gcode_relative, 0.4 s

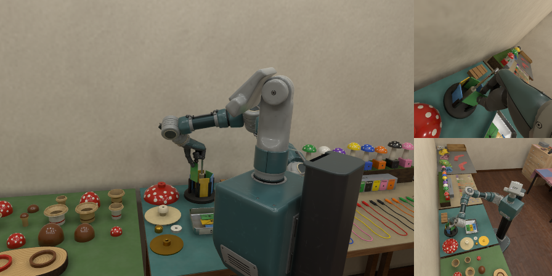R 588 -273 166, 1 -15 -99, -14 -98 15, 0, tips 15 38 125, 17 52 126, 6 44 68, -10 41 61, -21 40 55. Base. Camera -314 581 653, 67 -68 -29, -70 -71 5

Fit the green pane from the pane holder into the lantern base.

G91 G1 X-0.2 Y-0.3 Z-6.5
